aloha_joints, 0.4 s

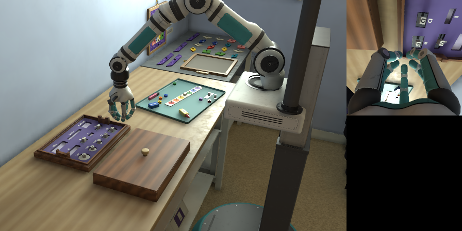R joints -16 47 90 -2 43 68, 625 155 87, -1 -3 -100, 63 -77 2, 24, tips 0 -20 147, 19 -6 146, 12 16 147, -12 16 147, -19 -7 147. Torso joints 733. Base. Camera -74 1402 866, 30 -83 -48, -93 -37 4
[-0.277, 0.822, 1.577, -0.036, 0.755, 1.187, 0.15, 0.000, -0.020, 0.147, 0.019, -0.006, 0.146, 0.012, 0.016, 0.147, -0.012, 0.016, 0.147, -0.019, -0.007, 0.147, 0.733, 0.000, 0.000, 0.000]

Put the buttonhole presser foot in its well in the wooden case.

[-0.094, 0.669, 1.847, -0.035, 0.634, 0.993, 0.15, 0.000, -0.021, 0.147, 0.020, -0.007, 0.146, 0.012, 0.016, 0.147, -0.012, 0.016, 0.147, -0.020, -0.007, 0.147, 0.733, 0.000, 0.000, 0.000]
